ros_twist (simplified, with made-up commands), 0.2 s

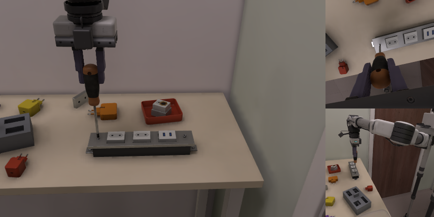R 709 26 196, 0 1 -100, 33 -94 -1, 28. Base. Camera 208 -280 474, 81 24 -53, 30 -95 2

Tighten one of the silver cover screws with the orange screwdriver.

twist: {linear: {x: 0.000, y: -0.004, z: 0.000}, angular: {x: 0.03, y: 0.01, z: -2.19}}
gripper: {position: 0.019}
cmd_vel: {linear: {x: 0.000, y: 0.000}, angular: {z: 0.00}}
